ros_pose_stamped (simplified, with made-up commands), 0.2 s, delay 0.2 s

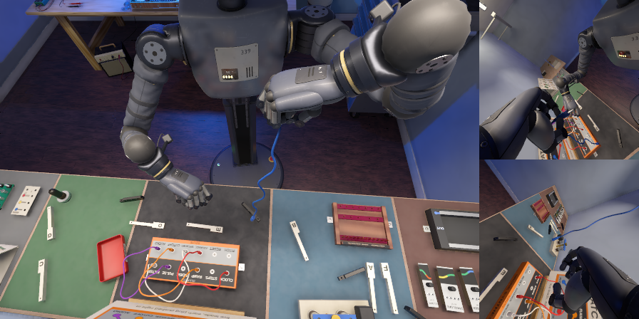R 484 -169 282, 48 -4 -88, 24 97 9, 15, tips 17 26 106, 17 68 108, 6 44 74, -10 40 66, -22 39 60. L 451 57 598, 8 -19 -98, 33 93 -16, 0, tips 19 -35 106, 19 -55 108, 7 -45 62, -10 -43 56, -22 -42 51. Base. Camera 698 -14 944, -47 -1 -88, 8 99 -6
right_pose: {position: {x: 0.4841, y: -0.1694, z: 0.2819}, orientation: {x: 0.128, y: 0.961, z: 0.013, w: 0.246}}
right_gripper: {position: 0.0152}
right_thumb: {thumb_x: 0.0172, thumb_y: 0.0259, thumb_z: 0.1064}
right_index: {index_x: 0.0173, index_y: 0.0683, index_z: 0.1080}
right_middle: {middle_x: 0.0063, middle_y: 0.0440, middle_z: 0.0739}
right_ring: {ring_x: -0.0099, ring_y: 0.0403, ring_z: 0.0660}
right_little: {little_x: -0.0216, little_y: 0.0393, little_z: 0.0596}
left_pose: {position: {x: 0.4508, y: 0.0567, z: 0.5981}, orientation: {x: 0.165, y: 0.981, z: -0.090, w: 0.053}}
left_gripper: {position: 0.0000}
left_thumb: {thumb_x: 0.0189, thumb_y: -0.0355, thumb_z: 0.1060}
left_index: {index_x: 0.0186, index_y: -0.0555, index_z: 0.1081}
left_middle: {middle_x: 0.0067, middle_y: -0.0449, middle_z: 0.0624}
left_ring: {ring_x: -0.0097, ring_y: -0.0430, ring_z: 0.0556}
left_little: {little_x: -0.0219, little_y: -0.0416, little_z: 0.0511}
base: {forward: 0.0000, left: 0.0000, turn_left: 0.000}

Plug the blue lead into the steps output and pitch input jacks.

right_pose: {position: {x: 0.4840, y: -0.1691, z: 0.2821}, orientation: {x: 0.128, y: 0.961, z: 0.013, w: 0.246}}
right_gripper: {position: 0.0149}
right_index: {index_x: 0.0175, index_y: 0.0689, index_z: 0.1080}
right_middle: {middle_x: 0.0063, middle_y: 0.0440, middle_z: 0.0740}
right_ring: {ring_x: -0.0099, ring_y: 0.0403, ring_z: 0.0662}
right_little: {little_x: -0.0214, little_y: 0.0393, little_z: 0.0596}
left_pose: {position: {x: 0.4653, y: 0.0264, z: 0.6084}, orientation: {x: 0.202, y: 0.972, z: -0.102, w: 0.064}}
left_thumb: {thumb_x: 0.0189, thumb_y: -0.0415, thumb_z: 0.1032}
left_index: {index_x: 0.0196, index_y: -0.0485, index_z: 0.1042}
left_middle: {middle_x: 0.0067, middle_y: -0.0449, middle_z: 0.0630}
left_ring: {ring_x: -0.0098, ring_y: -0.0432, ring_z: 0.0554}
left_little: {little_x: -0.0213, little_y: -0.0411, little_z: 0.0517}
base: {forward: 0.0001, left: 0.0000, turn_left: 0.000}
